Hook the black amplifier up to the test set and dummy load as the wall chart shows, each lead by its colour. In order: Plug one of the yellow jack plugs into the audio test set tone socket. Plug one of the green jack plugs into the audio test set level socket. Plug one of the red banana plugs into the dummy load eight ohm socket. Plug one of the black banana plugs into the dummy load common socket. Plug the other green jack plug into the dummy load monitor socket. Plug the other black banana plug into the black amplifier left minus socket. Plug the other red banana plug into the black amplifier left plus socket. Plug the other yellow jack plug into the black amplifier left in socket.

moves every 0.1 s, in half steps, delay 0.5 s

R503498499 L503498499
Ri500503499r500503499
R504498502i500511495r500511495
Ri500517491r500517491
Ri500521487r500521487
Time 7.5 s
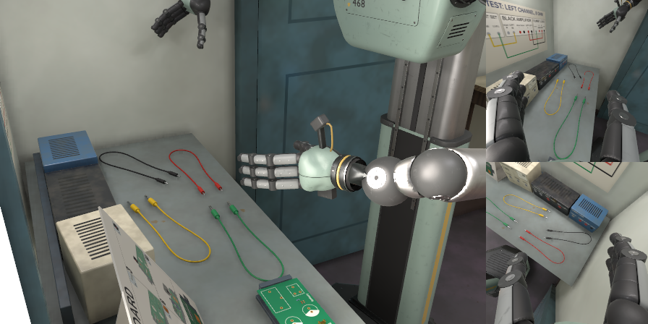C527 R455576609458576450413481546126t500425645i523574647m500574647r477574647e556488655 L518599455430518570571501571126t500576645i523426647m500426647r477426647e639590429

Ri500517489r500517489
Ri500512492r500512492
Ri500507494r500507494
Ri500504496r500504496
hold
B500505506
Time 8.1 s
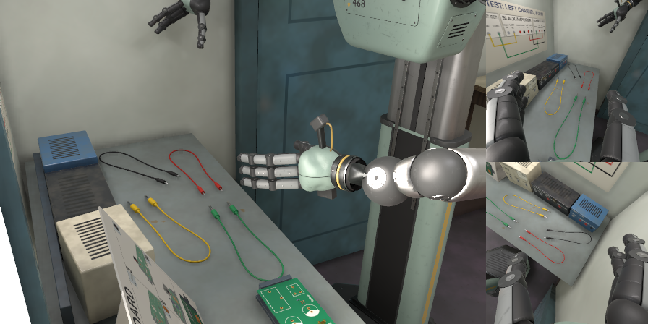C527 R456576609458576450413482546126t500425645i523592637m500574647r477592637e556488655 L518599455430518570571501571126t500576645i523426647m500426647r477426647e639590429

B500516520
B500526534
B500529537
B500521527
hold
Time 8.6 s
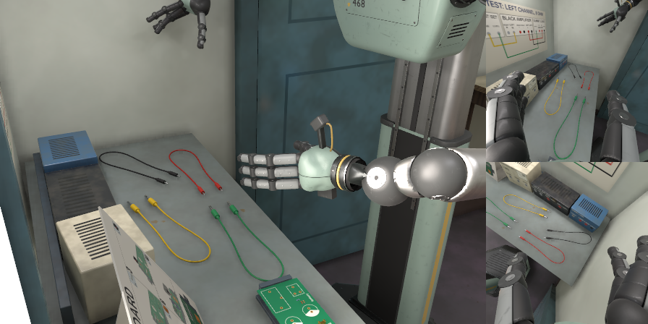C527 R455576609458576450413482546126t500424645i523602629m500574647r477602629e556488655 L518599455430518569571501571126t500576645i523426647m500426647r477426647e639590429

hold
hold
L496498509
hold
hold
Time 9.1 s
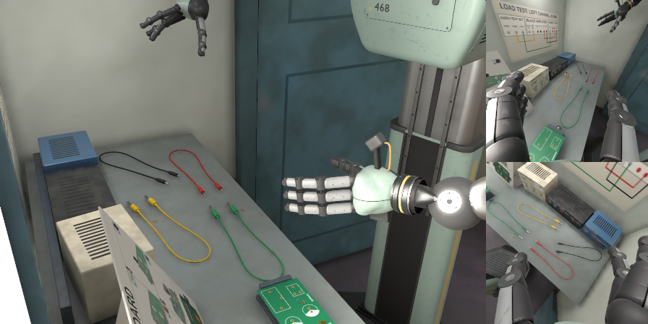C527 R458574582463576447409481536126t500424645i523602629m500574647r477602629e552488641 L536599435423517562563500578126t500576645i523426647m500426647r477426647e657590424

hold
hold
hold
hold
hold
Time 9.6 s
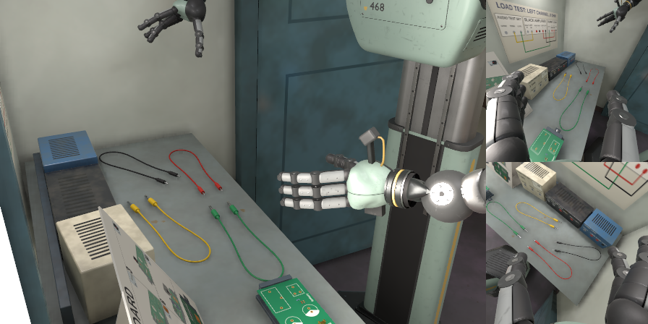C527 R456576585463576446409482536126t500424645i523602629m500574647r477602629e551488641 L534599438423518562563501578126t500576645i523426647m500426647r477426647e657590425

R502498496502498501500
R498498490503496503500
R493500486504494506500
R486502481505492509500
R480504474508488512500
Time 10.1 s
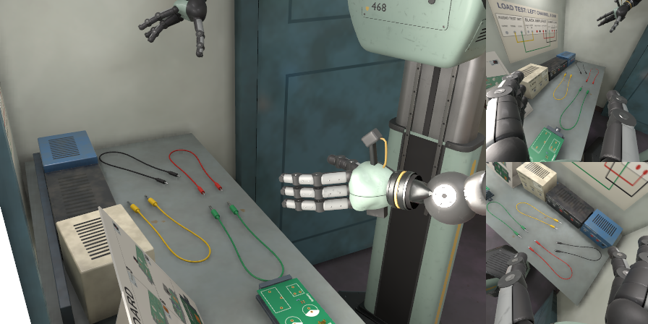C527 R456576585463576446409482536126t500424645i523602629m500574647r477602629e551488641 L534599438424518562563501578126t500576645i523426647m500426647r477426647e657590425

R477504466510486513500e463498495
R477506458511484515500e456496492
R474508450512482518500e451502492
R472510443513480521500e446508490
R472510434512476523500e442512488
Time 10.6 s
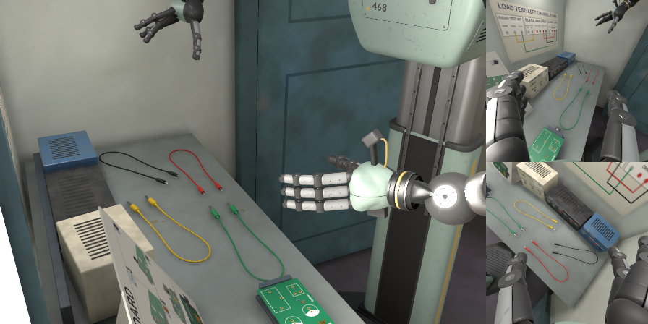C527 R452577580462576447408474529126t500424645i523602629m500574647r477602629e546488641 L534599438423518562563501578126t500576645i523426647m500426647r477426647e657590425

R471510425511476524500e436516486
R474512417511476526500e435520485
R478514408510474528500e430526481
R481514403509474530500e429534478
R487516397506476531500e428540474
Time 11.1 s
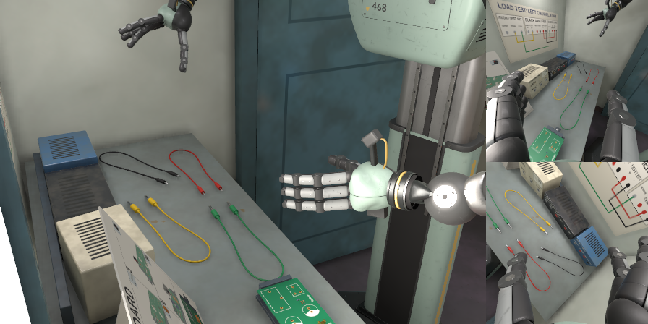C527 R444580565459575448410456507126t500424645i523602629m500574647r477603629e532490638 L534599438423518562563501578126t500576645i523426647m500426647r477426647e657590425

R493514393506478531500e429546472
R500512392505480530500e431556468
R507510392502482531500e436564466
R515510393502486531500e440570463
R519508399501490529500
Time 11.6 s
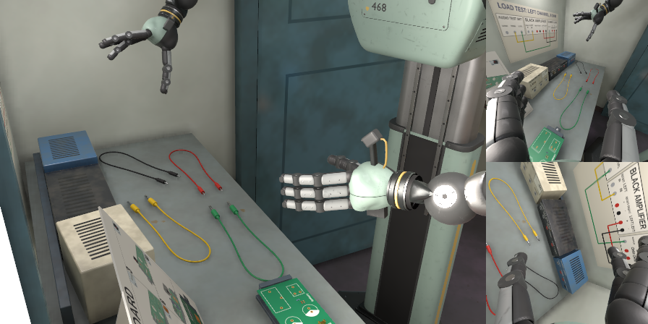C527 R437584539453568444427434482126t500424645i523603629m500574647r477603629e512498632 L534599438423518562563501578126t500576645i523426647m500426647r477426647e657590425

R519506408500494526500
R523504414501498524500
R526504428502504520500e474600463
R526506444502508516500e488606462
R526512459503512512500e500608465
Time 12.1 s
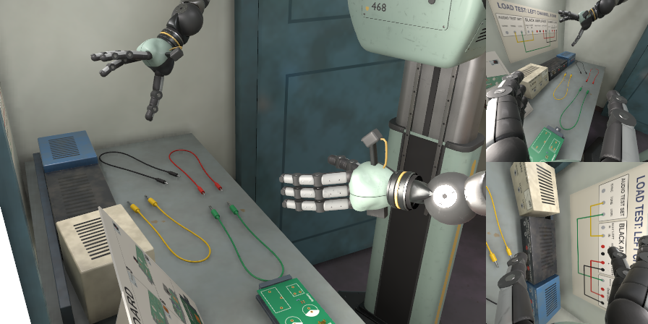C527 R438588509445555438451418470126t500424645i523603629m500574647r477603629e495516623 L534599438423518562563501578126t500576645i523426647m500426647r477426647e657590425

R523510473507516509500e510610465
R520512484508518506500e524612464
R518512494510518502500e535610465
R514510502513518499500e542604463
R508508506514514497500e547598461
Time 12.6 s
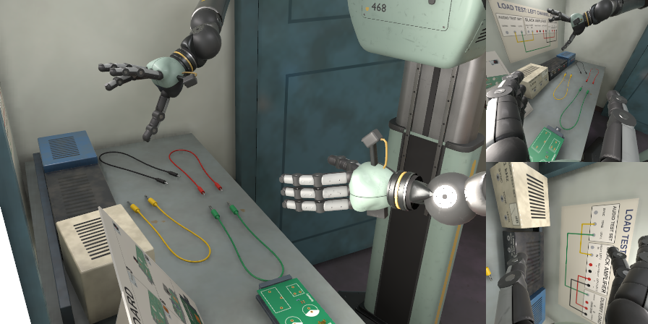C527 R443589492434547441464412470126t500424645i523603629m500574647r477603629e490537615 L534599438424518562563501578126t500576645i523426647m500426647r477426647e657590425

R501502507514512497500e550590460
R493498510514508497500e551580457
R488496512514504497500e551570457
R485496515512502497500e552562455
R482502521512502497500e552554455
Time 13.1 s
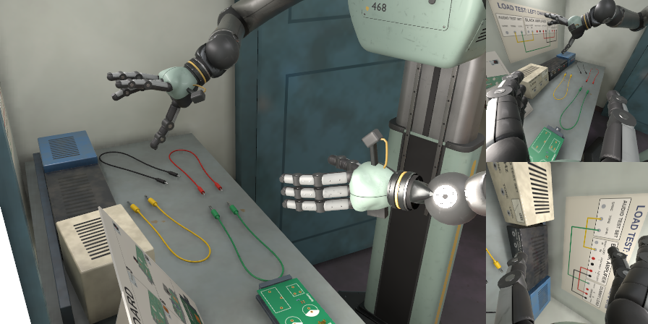C527 R447593490425551457461414467126t500424645i523603629m500574647r477603629e497566606 L534599438424518562563501578126t500576645i523426647m500426647r477426647e657590425

R484508528513502495500e554548455
R489516532514500493500e553542457
R489520537514500493500e550534460
R494528541513500490500e550530460
R500534541512500488500
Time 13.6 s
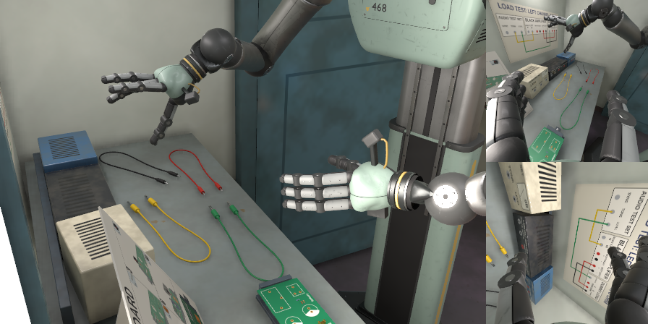C527 R444595495426559469455422457126t500424645i523603629m500574647r477603629e517592592 L534599438424518562563501578126t500576645i523426647m500426647r477426647e657590425

R504538541512498488500
R509540541512498488500
R513542540510498487500
R514542539510496487500e538510473
R517540536507496488500e534508477
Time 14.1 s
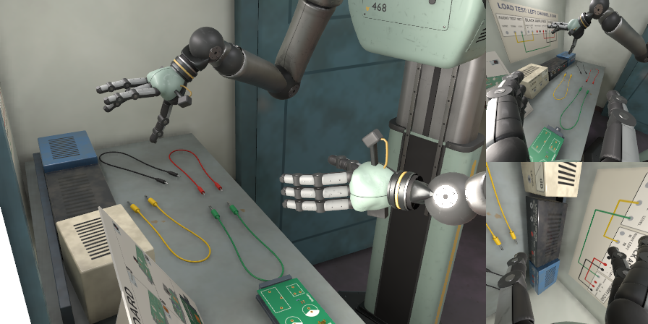C527 R442603506433570477448433448126t500424645i523603629m500574647r477603629e534603579 L534599438424518562563501578126t500576645i523426647m500426647r477426647e657590425

R520540530507498488500e532506481
R519536528507498488500e528504486
R519532528505496489500e523502486
R517526520504496491500e522502483
R517522516503498493500e517500490
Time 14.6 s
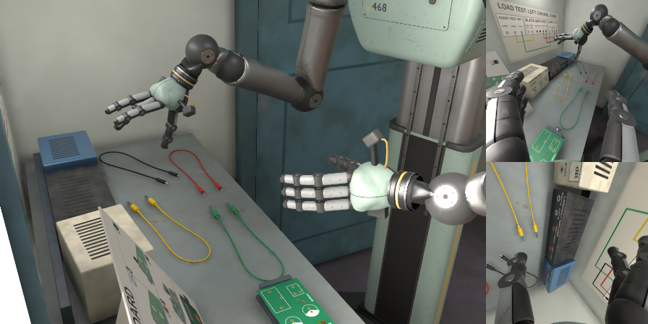C527 R446615516443580481442445440126t500424645i523603629m500574647r477603629e548607569 L534599438424518562563501578126t500576645i523426647m500426647r477426647e657590425

R512516514502498494500e510500496
R509512510e506500496
R506506507501500498500e503500499
Re499500502
hold
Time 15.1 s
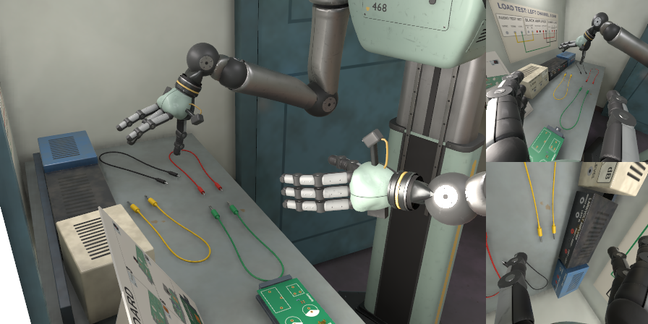C527 R451623522451586483439453436126t500424645i523603629m500574647r477603629e554608565 L534599438423518562563501578126t500576645i523426647m500426647r477426647e657590425

hold
hold
hold
R502498501
hold
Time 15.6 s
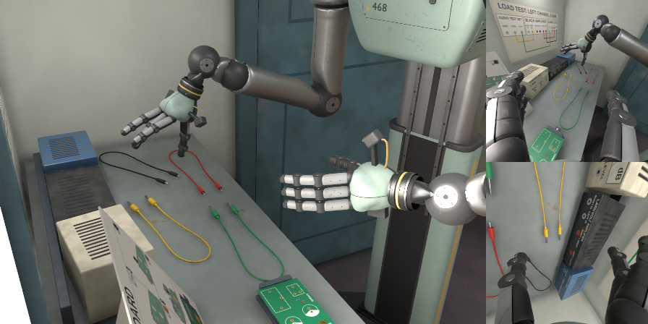C527 R452625523453587484439455435126t500424645i523603629m500574647r477603629e557608564 L534599437423518562563501578126t500576645i523426647m500426647r477426647e657590425

hold
R501502503t500502500m500499500
R501504503501498498500t500505500m500495500
R501506503t500508500m500492500
R498510504503498499500t500510500m500490500
R498514504503496497500t500510500m500489500
R498518504503494497500t500509500m500489500
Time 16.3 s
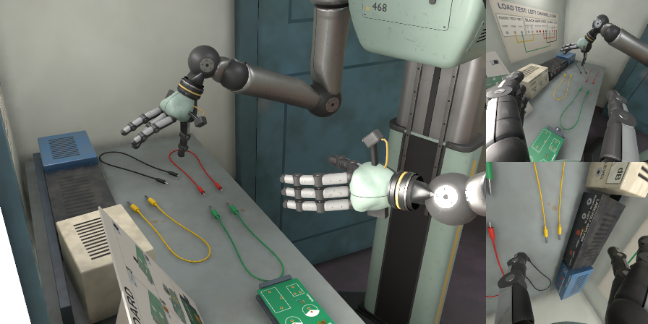C527 R452625523453587484439455435126t500424645i523603629m500574647r477603629e557608564 L534599438423518562563501578126t500576645i523426647m500426647r477426647e657590425

R498520504503494497500t500507499m500489499
R498524504506494496500t500506499m500489499
R496528505506492496500t500506500m500489500
R495532507507490494500t500507500m500489497
R496534505507490494500t500508500m500489492
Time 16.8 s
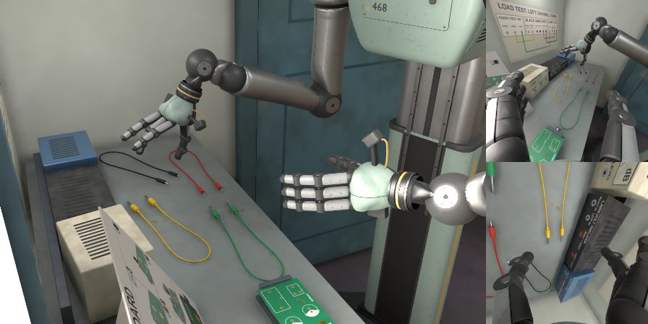C527 R452629524456588484440458432106t500437646i523603629m500560647r477603629e557608563 L534599438423518562563501578126t500576645i523426647m500426647r477426647e657590425

R496538505508490492500t500509500m500489488
R495538507508490492500t500509498m500489487
R493536506508490492500t500509495m500490491
R496536505507492490500t500509492m500490496
R494532504507492490500t500509490m500490499
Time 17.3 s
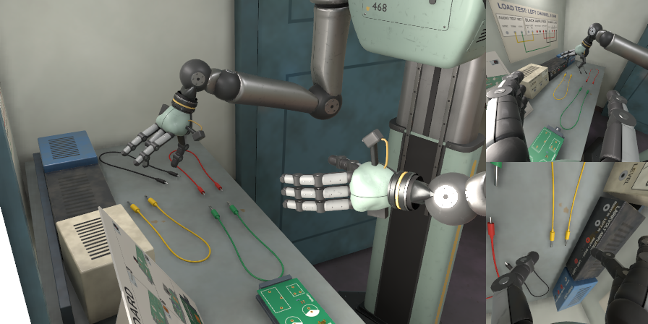C527 R451638525461591486444465425077t500446645i523603629m500541644r477603629e556608559 L534599437423518562563501578126t500576645i523426647m500426647r477426647e657590425

R494530504506494492500t500510488m500495500
R494530504505496489500t500510491m500495500
R493528501505496489500t500509494
R493526501505496487500t500507498
R494524499505496487500t500506500
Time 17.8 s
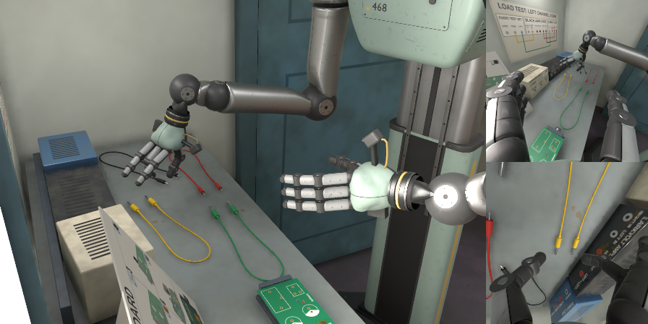C527 R450648525471595490448475418047t500460638i523603629m500525631r477603629e551608557 L534599438423518562563501578126t500576645i523426647m500426647r477426647e657590425

R494522499504498486500t500506501
R494518499504500486500t500503500i500500501m500497499r500500501
R493516501503500488500t500505498i500498502m500492496r500498502
R496514500502500490500t500502500i500500501m500500499r500500501
R497512501504500491500t500501499i500499501m500499499r500499501
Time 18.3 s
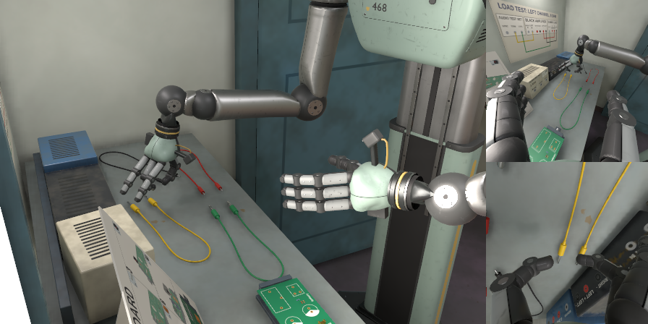C527 R448656525482598494449485415030t500473629i523603629m500521631r477603629e544607555 L534599438423518562563501578126t500576645i523426647m500426647r477426647e657590425

R497510501503500493500t500501501i500501499m500504502r500501499
R496508500502500494500
R498506499501500494500
R500506500501500494500
R500504500
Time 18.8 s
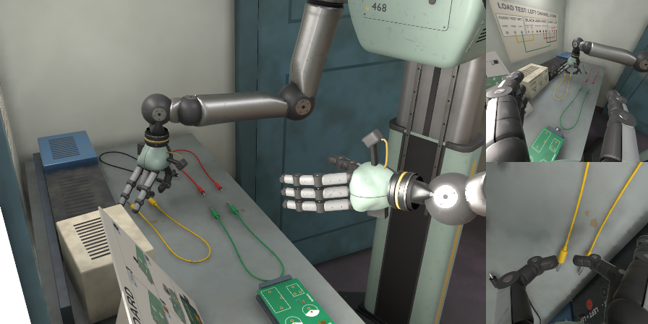C527 R446661525494600497449494414022t500477629i523602629m500517629r477602629e536606553 L534599438423518562563501578126t500576645i523426647m500426647r477426647e657590425

R497500501
R499500502
hold
hold
R502500501500502500500
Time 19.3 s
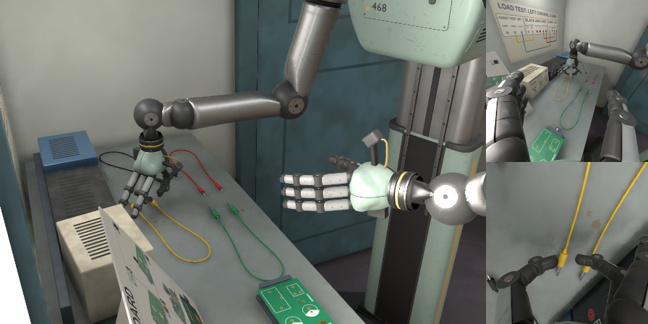C527 R446664525499600498448498414024t500478629i523603629m500520630r477603629e533605552 L534599438423518562563501578126t500576645i523426647m500426647r477426647e657590425

R501500503500506500500r500500501
R500500504500512500500
R498500506499518502500
R500498500500496500500r500501499
Rr500504496
Rr500502498
Rr500502498
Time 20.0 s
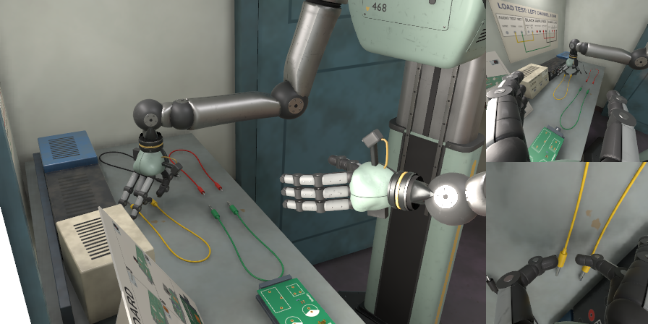C527 R446664525499600498447498415024t500478629i523603629m500520630r477603629e533605552 L534599438424518562563501578126t500576645i523426647m500426647r477426647e657590425

Rr500502498
hold
hold
R501502503
hold
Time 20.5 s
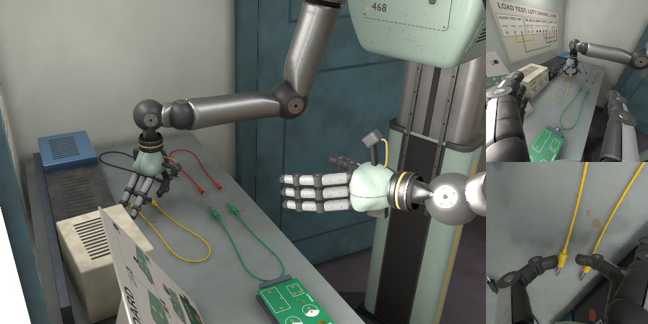C527 R446664525499600498446498416024t500478629i523603629m500520630r477601631e533605552 L534599438424518562563501578126t500576645i523426647m500426647r477426647e657590425

R502500501
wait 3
R502498501
R503498499
R505496498
R506494496
R507494494
R508496492
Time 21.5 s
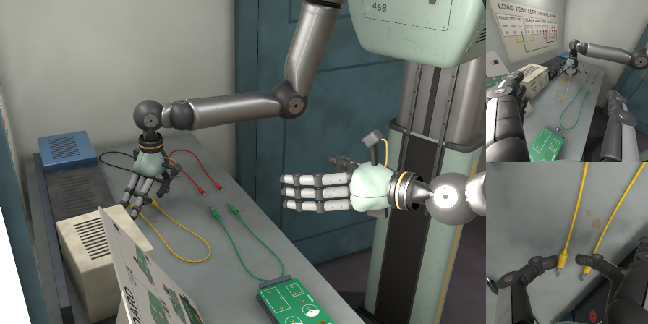C527 R446664525499600498446498416024t500478629i523603629m500520630r477601631e533605552 L534599438424518562563501578126t500576645i523426647m500426647r477426647e657590425

R508498492
R508500492
R507500494
R504502495
R503504497
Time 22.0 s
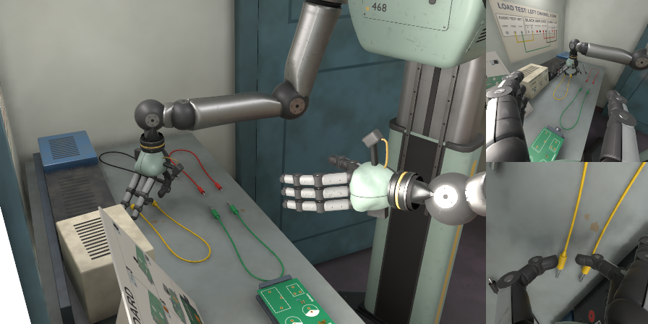C527 R447664523499600498446498416024t500478629i523603629m500520630r477601631e534605552 L534599438424518562563501578126t500576645i523426647m500426647r477426647e657590425

R503506499
R502508501
R502510501
R501508503
R501508503
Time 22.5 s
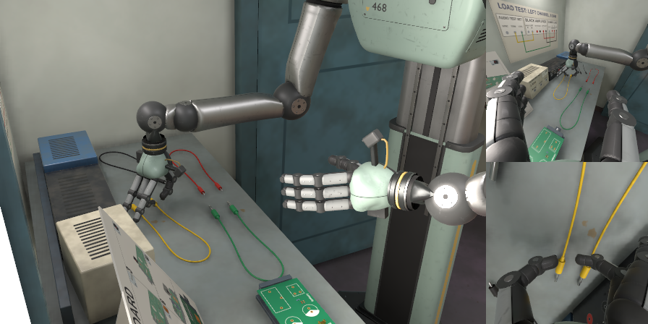C527 R448664522499600498446498416024t500478629i523603629m500520630r477601631e534605552 L534599438423518562563501578126t500576645i523426647m500426647r477426647e657590425

R499508502
R500506500
hold
R502502501
hold
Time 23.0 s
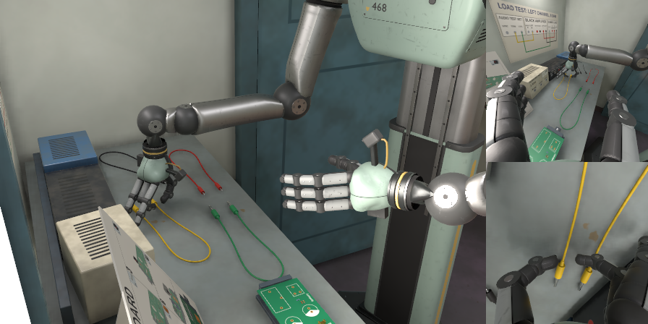C527 R449667521499600498446498416024t500478629i523603629m500520630r477601631e534605551 L534599438424518562563501578126t500576645i523426647m500426647r477426647e657590425

hold
R498498504
R497498507
R493498510
R492498514
